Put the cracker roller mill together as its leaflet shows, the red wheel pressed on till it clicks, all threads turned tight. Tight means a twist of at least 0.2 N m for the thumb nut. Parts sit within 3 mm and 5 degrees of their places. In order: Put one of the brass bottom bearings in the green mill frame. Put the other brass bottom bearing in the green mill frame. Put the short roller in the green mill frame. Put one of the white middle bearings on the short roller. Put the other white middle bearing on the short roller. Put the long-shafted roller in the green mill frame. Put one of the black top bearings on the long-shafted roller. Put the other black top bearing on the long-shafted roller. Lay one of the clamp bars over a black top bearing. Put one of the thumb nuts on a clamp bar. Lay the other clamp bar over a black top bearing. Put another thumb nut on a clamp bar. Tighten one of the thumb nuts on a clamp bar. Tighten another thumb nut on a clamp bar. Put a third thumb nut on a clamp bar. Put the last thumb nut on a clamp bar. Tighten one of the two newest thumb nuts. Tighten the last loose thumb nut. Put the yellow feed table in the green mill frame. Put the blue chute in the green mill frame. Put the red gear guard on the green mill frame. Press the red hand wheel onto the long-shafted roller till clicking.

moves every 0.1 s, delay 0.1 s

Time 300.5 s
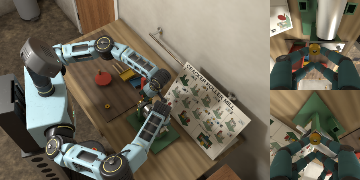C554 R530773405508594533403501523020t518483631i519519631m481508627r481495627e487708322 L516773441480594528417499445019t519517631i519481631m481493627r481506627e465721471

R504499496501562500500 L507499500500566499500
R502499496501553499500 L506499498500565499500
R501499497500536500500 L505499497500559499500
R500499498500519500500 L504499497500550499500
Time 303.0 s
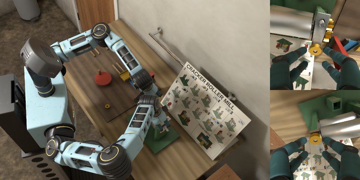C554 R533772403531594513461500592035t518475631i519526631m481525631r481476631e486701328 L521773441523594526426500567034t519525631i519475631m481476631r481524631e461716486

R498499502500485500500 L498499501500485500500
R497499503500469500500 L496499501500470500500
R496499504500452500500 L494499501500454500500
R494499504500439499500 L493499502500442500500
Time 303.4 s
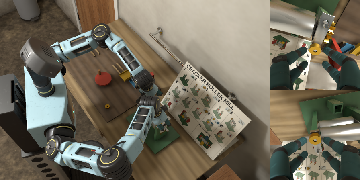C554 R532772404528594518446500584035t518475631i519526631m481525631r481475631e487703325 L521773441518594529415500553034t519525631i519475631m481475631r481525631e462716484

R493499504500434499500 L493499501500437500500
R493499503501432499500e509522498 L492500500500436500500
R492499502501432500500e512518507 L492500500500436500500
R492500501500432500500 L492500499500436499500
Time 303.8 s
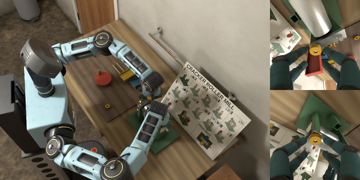C554 R530772405508594533402501521034t518475631i519526631m481525631r481475631e489712321 L518772441493594533402499480034t519525631i519475631m481475631r481525631e465719474

R491500500500431500500 L493500497500436500500
R492500498500431500500 L494500496500436500500
R493499497501432500500 L495500495500436500500
R494499496501432500500 L496499495501436500500
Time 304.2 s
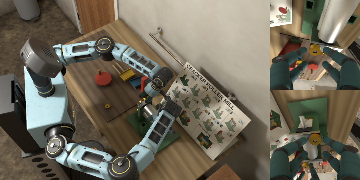C554 R527772404480594527420500439034t518475631i519526631m481525631r481475631e494717327 L516773440471594517447499415034t519525631i519475631m481475631r481525631e466723470

R495500495500432500500e512503537 L497499494500436500500
R496500494500432499500 L498499494500436500500e496499528
R498499494500432499500 L499499495500435500500
R500499494500432499500 L501499495500435500500
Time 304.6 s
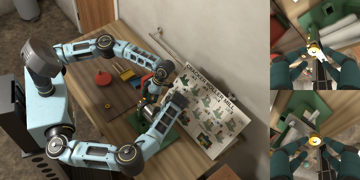C554 R526772402466594503493501400034t518475631i519526631m481525631r481475631e498719339 L515773437467594492524500403034t519525631i519475631m481475631r481525631e465724477

R501499494499432500500 L503499496499435500500
R502500495499432500500e500491520 L504499497499436500500
R504499495499432499500e497485512 L504499497499436500500
R505499496500433499500e496485504 L504499498499435500500
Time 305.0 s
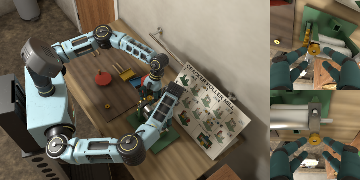C554 R527772399475594476571501430034t518475631i519526631m481525631r481475631e499719347 L517773435484594471587500451034t519525631i519475631m481475631r481525631e461722491

R505500497500433500500 L505499499500435500500
R505500499499441500500 L505499501500435500500
R504500500499453500500 L505500502500436500500e487471503
R503500500500470500500 L504500503499444499500
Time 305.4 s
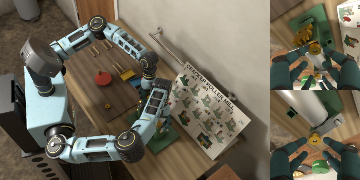C554 R529772398501594466600501504034t518475631i519526631m481525631r481475631e497714347 L520773434510594468595500530034t519525631i519475631m481475631r481525631e455715499

R501500500500485500500 L503500503499456499500
L501499502499471500500
hold
hold
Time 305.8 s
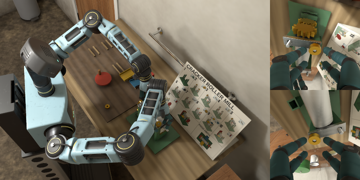C554 R531773398510594467595501531034t518475631i519526631m481525631r481475631e497714345 L522773435527594479563500578034t519525631i519475631m481475631r481525631e451706498

L499500500
hold
Rt500501500i500499500m500499500r500501500 Lt500498500i500502500m500501500r500499500
Rt500512500i500488500m500488500r500512500 Lt500487500i500512500m500512500r500488500
Lt500488500i500512500
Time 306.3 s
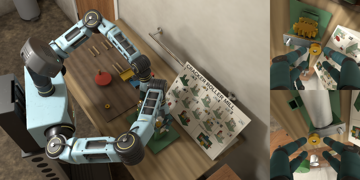C554 R531773398510594467595501531034t518475631i519526631m481525631r481475631e497714345 L522773436528594480559500581033t519525631i519475631m481475631r481525631e451706497

Rt500503500i500496500m500497500r500503500 Lt500498499i500503499m500503499r500497499
Rt500501498i500497498m500498498r500502498 Lt500496497i500506497m500503498r500497498
Rt500505496i500491495m500493496r500507496 Lt500492496i500512495m500508496r500492496
Rt500509496i500486494m500488494r500512494 Lt500489496i500516494m500513495r500488495
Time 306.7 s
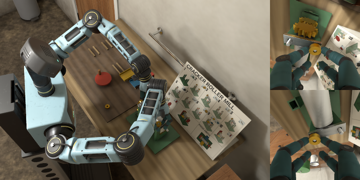C554 R530773398510594467595501531023t518480631i519519631m481517631r481483631e497714345 L522773436528594480559500580022t519519631i519481631m481484630r481517630e451706497

R497499500500508500500i500489495m500490496r500510496 L498499500500508500500m500510496
R496499499501521500500t500511497i500487496m500493498r500507498 L497499499500521500500t500488496i500516494m500507497r500493497
R495499500501538500500 L496499498500537500500r500496499
R494499500500551500500i500486495 L494499497500550500500
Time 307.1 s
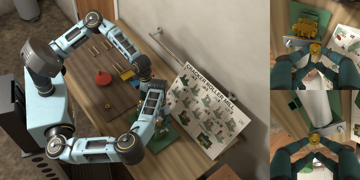C554 R530773398507594466598501521020t518481630i519517630m481507626r481493626e497714346 L522773435525594477567500574020t519518631i519482631m481494627r481507626e452707498

R493499501500559500500m500497499r500503499e502504510 L493499498500558500500
R493499502500562500500 L492499499500562499500
R493499503500563500500 L492499500500563499500
R494499504500563500500 L492499501500564500500
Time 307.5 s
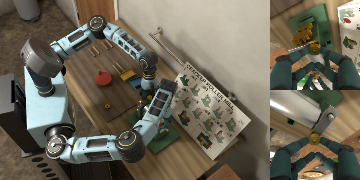C554 R528773398484594470589501454020t518481630i519517630m481507627r481493627e498716348 L520773434505594467599500516019t519517631i519481631m481494627r481507627e455717499

R495499505500563500500 L493499503500564500500
R496499506500564500500e498501482 L493499504500563500500
R498499506500564500500e496498478 L494499505500563499500
R499499506500564500500 L495499506500563499500
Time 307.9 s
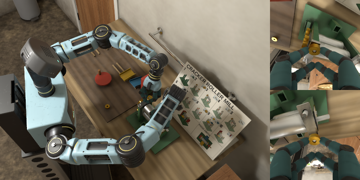C554 R525773400467594490530501405020t518481630i519517630m481507627r481493627e498718344 L516773435479594473580500440020t519517630i519481631m481494627r481507627e462723489

R501499506500564500500 L497499507500563499500t500490497i500518493
R502499506501564500500 L498499507500563499500
R503499505501563500500 L499499507501564499500
R504499504501563500500e486490472 L501499507501564499500
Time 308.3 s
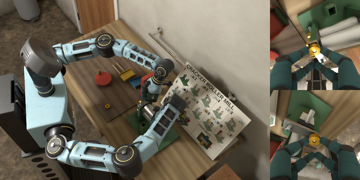C554 R525773403470594516453500412020t518481630i519517630m481507627r481493627e495716333 L515773437466594494514499401020t519517631i519481631m481494627r481507627e465724476

R505499503500563500500 L502499506501563499500
R505499502500563500500 L503499506501563499500
R505499501501558500500 L504499504501558499500
R504499500501549500500 L504499503501550499500e497489504
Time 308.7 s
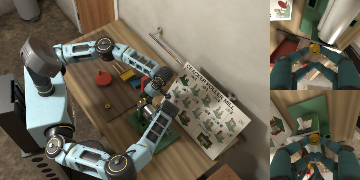C554 R528773405491594532404500472020t518481630i519517630m481507627r481493627e491712324 L515773440472594520440499420019t519517631i519481631m481494627r481507627e466723471

R503499499501534500500 L503499501500534499500
R501499499500518500500 L502499500500518499500
hold
L500499499
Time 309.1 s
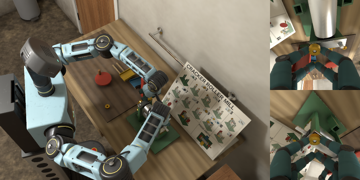C554 R530773406507594534402500519020t518482630i519517630m481507627r481493627e488709321 L517773442485594531410499457019t519517631i519481631m481494627r481507627e465720472

hold
hold
R499499499500505499500t501519493i500473487m500485492r500515492 L500499499500505499500t500481492i500530485m500515492r500485492
R500499499500512499500t501528485i500460474m500473480r500527480e497492502 L501499499500512499500t500471484i500542472m500527480r500473480
R501499499500518500500t501529484i500458471m500471478r500529478 L502499500500519499500t500470482i500544469m500529478r500471478
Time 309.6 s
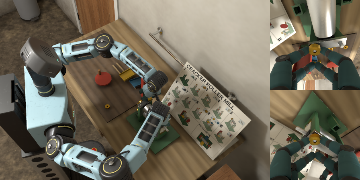C554 R530773405508594534402500521019t518482630i519517630m481506627r481494627e487709321 L517773442485594531409499460019t519517631i519482631m481494626r481506627e465720472

R501499498500521500500t500530483i500457469m500471477r500529477e499496502 L502499499500522499500t499469482i500545468m500530477r500471477
R500499498500521500500t500530484 L502499499499521499500m500529478r500471478
R500499498500518500500 L502499499499518499500
R500498499500516500500 L502499499499516499500
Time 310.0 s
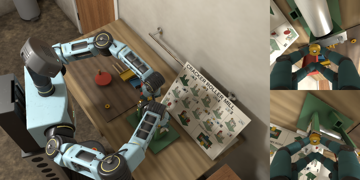C554 R531773405516594531410501544018t518483630i519517630m481505626r481495626e486706322 L518773442493594534401499483018t519516630i519482631m481496626r481505626e464719474

R500499499499514500500e501499503 L501498499500516499500
R500499499500514500500e503503502 L501498499500516499500
R500499498500514500500 L501499499500515499500
R499498498500514500500 L501499498500515500500
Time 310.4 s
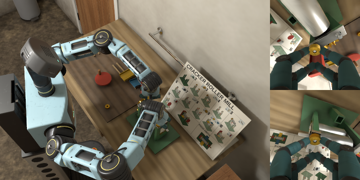C554 R531773405521594528420500560018t518483630i519517630m481505626r481495626e486706322 L519773442500594534400500503018t518516630i519482631m481496626r481505626e464718477

R499498499499514500500 L501499498500516500500
R500499499500514500500 L501499498500516499500
R499499498500514500500 L501499498499516499500
R499498498500514500500 L501499498499516499500
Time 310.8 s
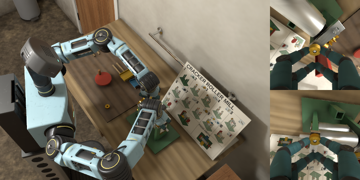C554 R532773404525594524431500572018t518483630i519517630m481505626r481495626e486705323 L519773442507594534402499521018t519516630i519482631m481496626r481505626e463717479

R500499498499515500500 L501499498499516500500
R500498498500515500500 L501498498500516500500
R500498498500515500500 L501499498500516499500
R499498498500514500500 L501499498500513499500
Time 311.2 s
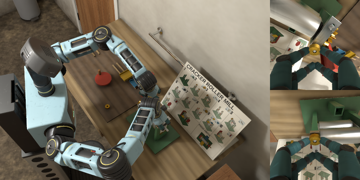C554 R532773404529594519445500583018t518483630i519517630m481505626r481495626e486703325 L520773442513594532408499539018t519516630i519482631m481496626r481505626e462717482

R499499498500514500500
R499499499500512500500
hold
hold
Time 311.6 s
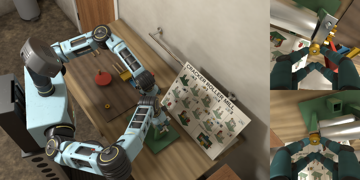C554 R532773403531594514458500591018t517483630i519517630m481505626r481495626e486701327 L520773442516594530412499548018t520516630i519482631m481496626r481505626e462716483

hold
Lt499470484i500545467
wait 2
R500498499i499457470
Ri499457470
Ri499457470
Ri499457470
Ri498457470
Ri498457470 Li501545466
Rt501522490i499467482m500478486r500522486 Lt499478490i501535480m500522486r500478486
Rt500507498i500489497m500493497r500507497 Lt500493498i500511496m500507497r500493497
Rt500499500i500501500m500501500r500499500 Lt500501500i500499500m500499500r500501500
Rt500497500i500503500m500503500r500497500 Lt500503500i500497500m500497500r500503500
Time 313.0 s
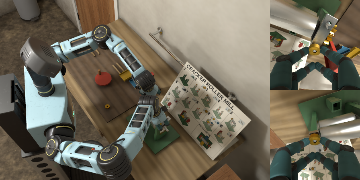C554 R533773403531594514460500592019t517482630i519517630m481505627r481495627e486701328 L520773442516594530413499548019t520517631i519481631m481495627r481506627e462716483

Rt501495499i500505499m500506500r500494500 Lt499505500i500495500m500494500r500506500
Rt501492500i500506499m500513502r500487502 Lt499508500i500493500m500487503r500512503
Rt501496501i500506500m500514504r500486504 Lt498508500i500496500m500486504r500513504
Ri500503501m500512503r500488503 Lt499503500m500488503r500512503
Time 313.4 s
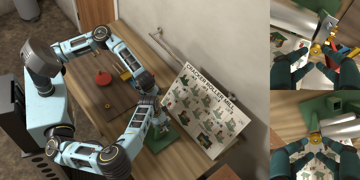C554 R533773403532594513461500592030t517477630i519523630m481512627r481488627e486701328 L521773441517594530413500549030t520523631i519476631m481489627r481512628e462716483

Ri500500501 Lt499499500m500492502
Rt501500500m500504501r500496501 Lr500505501
Rr500497501
Rm500502501 Lm500498500
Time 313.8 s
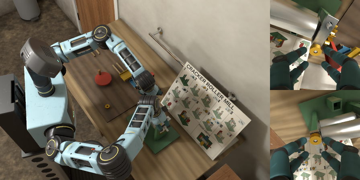C554 R533773403532594513461500592034t518475631i519525631m481524631r481477631e486701328 L521773441517594530413500549034t519525631i519475631m481476631r481524631e462716483

R499498501 L499497500
R499492501 L498491500
R499485501 L498485501
R498481500 L498482501
R498482500 L499482501
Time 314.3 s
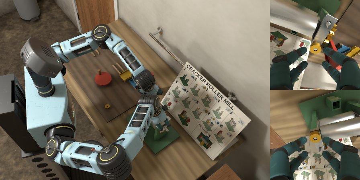C554 R533770403532594513461500592034t519475631i519525631m481525631r481475631e486700327 L521771441517594530413500549034t518525631i519475631m481475631r481525631e462715483

R498488500 L499488500
hold
hold
R500499501
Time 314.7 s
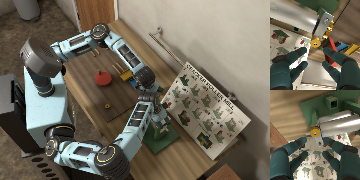C554 R533766403532594513461500592034t519475631i519525631m481525631r481475631e485699327 L521766441517594530413500549034t518525631i519475631m481475631r481525631e461713483

R499499501
R497499502499498500500t500499500i500501500m500501500r500499500 L496499503t500501500i500499500m500499500r500501500
R489496507497492501500 L489496510498496500500
R479493514495483502500 L479493521497491500500
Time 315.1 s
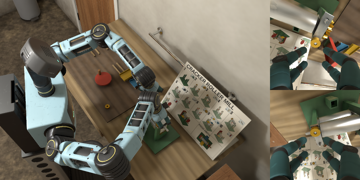C554 R533766403531594513461500592034t519475631i519525631m481525631r481475631e485699327 L521766441517594530413500549034t518525631i519475631m481475631r481525631e461713483

R465492524493472504500 L465492535495484500500r500501500
R454494532491462506500 L453495546494479500500
R444500539491454507500 L445500554494475500500
R439507542492449507500 L442506559494473501500e457503561
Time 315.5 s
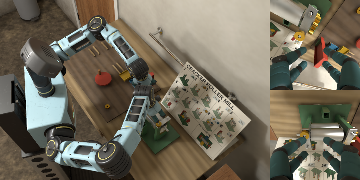C554 R522764410524596514435505575036t519474631i519526631m481526631r481474631e486698330 L510764451513595527406503534036t518526631i519474631m481474631r481526631e455712497

R438515542495446507500 L444513561494472501500
R439522541497446508500e516512533 L447517563494470502500
R440529540500448508500 L453520566495469503500
R441534539502449507500 L459521570496469503500
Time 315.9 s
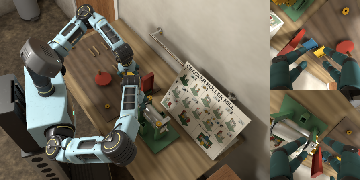C554 R500768424506599515402503520036t519474631i519526631m481526631r481474631e490700341 L489768472506597522400506501036t518526631i519474631m481474631r481526631e437714518

R442537538505450506500 L464521573497470503500
R444538537507451506500 L465520574497471503500
R445541535509453506500 L462518573498472503500
R449545533509456506500 L457518570499474504500
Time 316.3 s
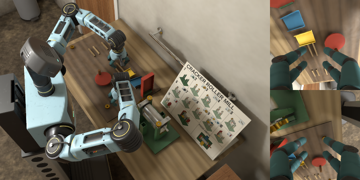C554 R478781438488598516409496458036t519474631i519526631m481526631r481474631e495709355 L475775498496599517407502464036t518526631i519474631m481474631r481526631e414724531

R457549527509463505500 L452517566500475504500
R466550521509472503500 L447516562501476504500
R475544514507481502500 L441516557501476504500
R483533509506487501500 L436515551502477504500e440524487
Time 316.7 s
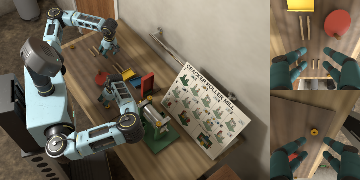C554 R462798448474595516439497421036t519474631i519526631m481526631r481474631e497723369 L458782522488599512423498437036t518526631i519474631m481474631r481526631e390733533

R491518504 L431516545502477504500e441526481
L429517540502476505500e443519477
R499502499 L426518535502475505500e445503473
L425518533503474506500e450487472
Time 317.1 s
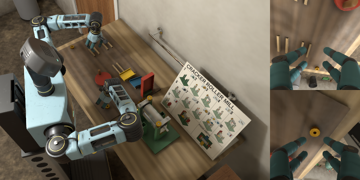C554 R457806451471594517449500414036t519474631i519526631m481526631r481474631e497729373 L434788538481598508444496417036t518526631i519474631m481474631r481526631e368742526

R500500499500500500500 L425518534504474507500e458474474
L428520536505474507500e470475477
L436525538505475506500e483484486
L446529538505478506500e493494494
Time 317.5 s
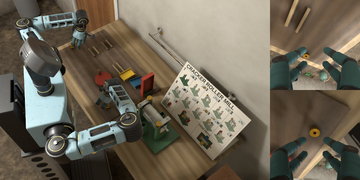C554 R457807451471594517449500414036t519474631i519526631m481526631r481474631e497730373 L407795550473596503474496404036t518526631i519474631m481474631r481526631e353736516

L460528532505483505500e500499500
L472523522504489504500
L484513512503494502500
hold
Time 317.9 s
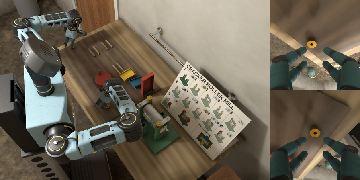C554 R458807451471594517449500414036t519474631i519526631m481526631r481474631e497730373 L391805561466594500497499400036t518526631i519474631m481474631r481526631e351735515

hold
hold
hold
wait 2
R499500498 L500499498
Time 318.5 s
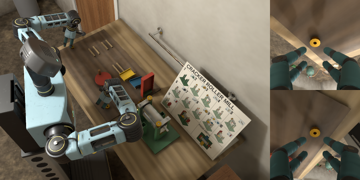C554 R458807451471594517449500414036t519474631i519526631m481526631r481474631e497730373 L389807563466594500499500400036t518526631i519474631m481474631r481526631e351735515

R500500498
R500500498 L500499498
L500499498
hold
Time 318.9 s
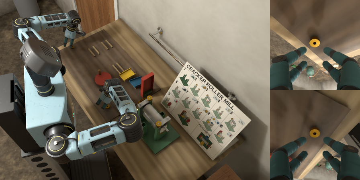C554 R458807451471594517449500414036t519474631i519526631m481526631r481474631e497730373 L389807562466594500499500400036t518526631i519474631m481474631r481526631e351735515

hold
R499501499 L499499499500499500500
R498509499500498500500 L499499499500493500500
R498517499500497500500 L499500498500486500500
R498519500 L500501497500480499500
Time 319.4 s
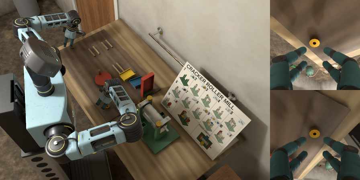C554 R458808451471594517450500414036t519474631i519526631m481526631r481474631e497730373 L389807562466594500502500400036t518526631i519474631m481474631r481526631e351735515

R499516499 L499503497500478500500e504505505
R499510499 L499508498500482500500
L499513499500488500500
L499516499
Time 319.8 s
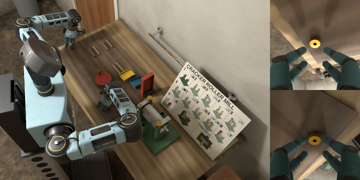C554 R457814451470594516451500413036t519474631i519526631m481526631r481474631e497734374 L389808562467594491526500404036t518526631i519474631m481474631r481526631e353736516

L500515499
L499510498
hold
hold
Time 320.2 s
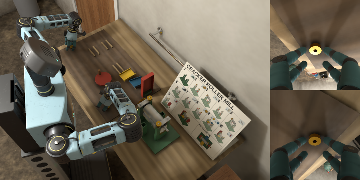C554 R457814451471594516451500413036t519474631i519526631m481526631r481474631e497734375 L389814562467594489531500405036t518526631i519474631m481474631r481526631e354736518

hold
Rt500511500i500489500m500489500r500511500 Lt500489500i500512500m500511500r500489500
Rt500503499i500495499m500495499r500505499 Lt500497500i500506499m500504500r500495499
Rt500507498i500489497m500489497r500510497 Lt500494498i500512496m500510497r500489497
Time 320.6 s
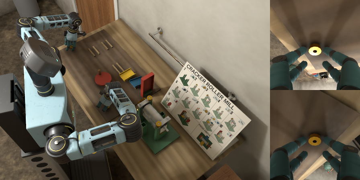C554 R457814451471594516451500413033t519476631i519525631m481524631r481476631e497734375 L389814561467594489531500405032t518524631i519475632m481476631r481524631e354736518

Rt500507498i500489497m500489497r500511497 Lt500492497i500514495m500513496r500486496
R501493497t500506499i500492498m500493498r500507498 L500493499t500494499i500508498m500507498r500493498
R504482494500502500500t500504500i500495499m500498500r500502500e501487494 L500482499
R510467488500504500500 L499473499
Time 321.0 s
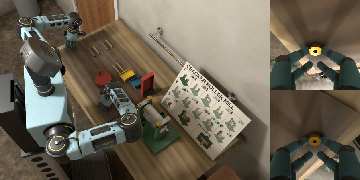C554 R457814451470594516451500413022t519481630i519519630m481512629r481488629e497734374 L389814562467594489531500405021t518519630i519482630m481488628r481511628e354736518

R517453481500507500500 L499469499
R526445473499511499500t500505499i500492498m500499500r500501500 L499474498t500494498i500510497m500502500r500498500
R535444465498514499500t500506498i500491497m500497499r500503499 Lt500493498i500511496m500503499r500496499
R543448458498517499500i500489496m500496498r500504498 L499494499i500512496m500504499
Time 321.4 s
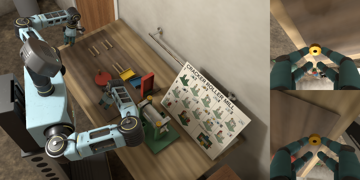C554 R463799445473594519444500417022t519481631i519519631m481513629r481487629e499724364 L389804562468594490531500405021t518519631i519482631m481488628r481511628e352735516

R547454453498519499500t500507497i500488496m500495498r500505498 Lt500491497i500514495m500505498r500495498
R550458450499520499500t500508497i500486495m500495498r500505498 Li500514496m500504499
R551461448499521500500m500496498
R552463448499521500500e481491446
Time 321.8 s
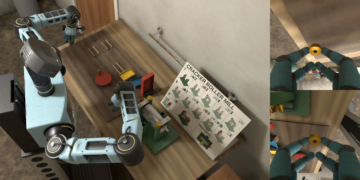C554 R481782430479595524427501432021t519482630i519519630m481508627r481492627e497716342 L389803562468594489531500405021t518519631i519482631m481492627r481507627e352735516

R553466447499522500500m500498499 Le500503501
R554472446499522500500
R556479445500523500500
R555487445501522500500
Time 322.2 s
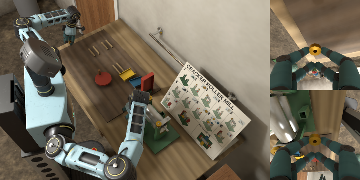C554 R501769412486595529411501454021t519482630i519519630m481507627r481493627e490715322 L389803562468594489531500405020t518519631i519482631m481493627r481507627e352735516

R554495447501522500500
R546502453501519501500
R536507463500515501500
R523507476500509500500
